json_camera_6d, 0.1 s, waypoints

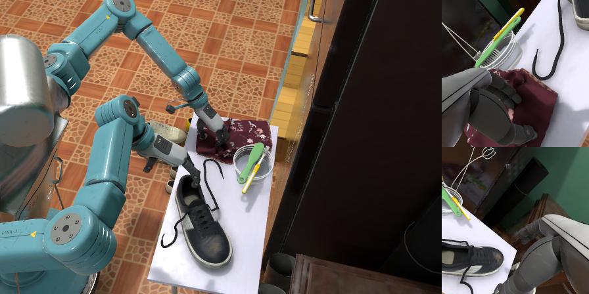R -117 64 1110, -6 61 79, 97 21 -8, 96, tips 15 -12 123, 21 106 124, 4 106 125. L -33 -25 1523, -6 61 79, -86 -43 27, 43, tips 15 -18 124, 21 -75 126, 4 -76 125. Camera 1807, 6 -61 -79
{"right": {"position": [-0.117, 0.064, 1.110], "rotation": [0.217, -0.765, 0.607, 0.974, 0.210, -0.083], "gripper": 0.096, "thumb": [0.015, -0.012, 0.123], "index": [0.021, 0.106, 0.124], "middle": [0.004, 0.106, 0.125]}, "left": {"position": [-0.033, -0.025, 1.523], "rotation": [-0.501, 0.667, -0.551, -0.863, -0.428, 0.267], "gripper": 0.043, "thumb": [0.015, -0.018, 0.124], "index": [0.021, -0.075, 0.126], "middle": [0.004, -0.076, 0.125]}}

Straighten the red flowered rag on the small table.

{"right": {"position": [-0.117, 0.064, 1.110], "rotation": [0.217, -0.765, 0.607, 0.974, 0.210, -0.083], "gripper": 0.096, "thumb": [0.015, -0.012, 0.123], "index": [0.021, 0.106, 0.124], "middle": [0.004, 0.106, 0.125]}, "left": {"position": [-0.034, -0.024, 1.525], "rotation": [-0.495, 0.670, -0.554, -0.867, -0.426, 0.258], "gripper": 0.042, "thumb": [0.015, -0.018, 0.124], "index": [0.021, -0.075, 0.126], "middle": [0.004, -0.076, 0.125]}}
